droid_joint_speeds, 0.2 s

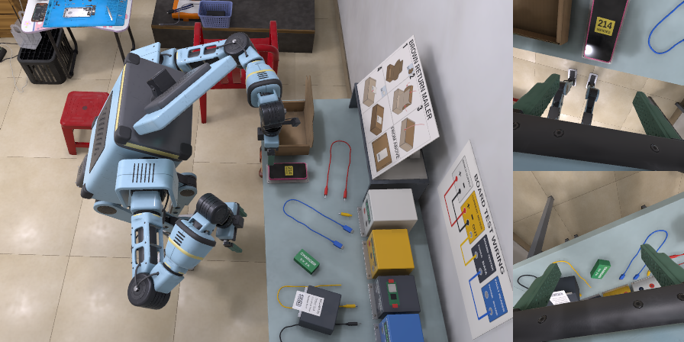R joints 30 85 33 138 -84 100 -124, 366 -382 173, 37 3 -93, 15 99 9, 110. L joints 143 -1 -92 76 113 -93 77, 474 -75 185, 0 0 -100, 0 -100 0, 101. Torso joints 360. Base. Camera 402 -1023 1679, 1 50 -87, 100 -3 0

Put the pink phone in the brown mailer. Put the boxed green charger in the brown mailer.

[-0.51, -1.08, 0.19, 0.09, -1.27, -0.03, -0.44, 0.00, -0.09, -0.02, -0.24, -0.11, -0.07, 0.23, -0.18, 0.08, 0.003, 0.000, 0.000, 0.00]
